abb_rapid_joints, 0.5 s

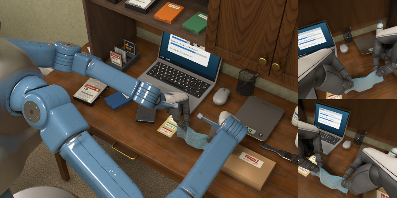R joints -26 62 28 104 88 -62 -2, 549 -589 847, -7 37 -93, 100 9 -4, 0, tips 21 55 177, 23 75 179, 9 64 89, -14 61 79, -32 59 72. L joints 60 -21 -87 80 20 -88 107, 541 -472 855, 0 -34 -94, -100 -9 3, 0, tips 22 -55 177, 23 -75 179, 9 -64 89, -15 -61 79, -31 -60 72. Torso joints 355. Camera -465 -1047 2204, 56 42 -72, 58 -82 -3
T_ROB_R: MoveAbsJ [-25.6,61.8,27.6,104.1,88.2,-61.7,-2.1], vmax, fine, tool0;
T_ROB_R: g_MoveTo 0.0;
T_ROB_R: Set_thumb [20.8,55.2,177.2];
T_ROB_R: Set_index [23.2,75.1,178.8];
T_ROB_R: Set_middle [8.9,63.7,89.0];
T_ROB_R: Set_ring [-14.5,61.2,78.7];
T_ROB_R: Set_little [-31.5,59.4,71.8];
T_ROB_L: MoveAbsJ [59.8,-20.7,-86.7,80.1,20.4,-88.3,107.3], vmax, fine, tool0;
T_ROB_L: g_MoveTo 0.0;
T_ROB_L: Set_thumb [21.5,-55.2,177.4];
T_ROB_L: Set_index [23.3,-74.8,178.9];
T_ROB_L: Set_middle [9.1,-64.0,88.9];
T_ROB_L: Set_ring [-14.6,-61.0,79.3];
T_ROB_L: Set_little [-31.2,-59.7,72.2];
Set_torso [354.6];

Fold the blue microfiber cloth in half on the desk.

T_ROB_R: MoveAbsJ [-7.5,70.2,3.2,95.3,91.1,-60.4,2.2], vmax, fine, tool0;
T_ROB_R: Set_thumb [24.8,86.7,164.2];
T_ROB_R: Set_index [29.3,41.3,163.7];
T_ROB_R: Set_middle [8.8,63.7,89.1];
T_ROB_R: Set_ring [-14.8,62.3,77.6];
T_ROB_R: Set_little [-30.8,59.3,72.3];
T_ROB_L: MoveAbsJ [62.8,-19.8,-85.9,71.4,32.1,-80.1,103.6], vmax, fine, tool0;
T_ROB_L: Set_thumb [25.5,-91.0,161.9];
T_ROB_L: Set_index [30.5,-38.8,161.8];
T_ROB_L: Set_middle [9.1,-64.1,88.8];
T_ROB_L: Set_ring [-15.0,-61.5,79.0];
T_ROB_L: Set_little [-30.2,-59.0,72.5];
